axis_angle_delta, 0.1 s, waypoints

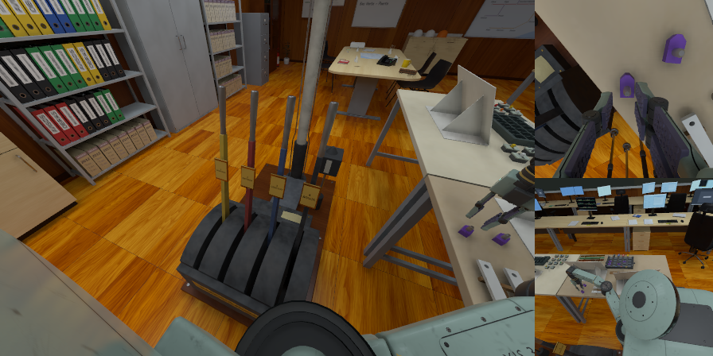R 774 -390 75, 0 2 -100, -52 -85 -1, 28. Base. Camera 230 37 514, 65 32 -68, 44 -90 0

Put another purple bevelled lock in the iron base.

position: 0.1 0.1 0.0; rotation: -0.89 -0.45 0.10 0.6
base: 0.0 0.0 0.0
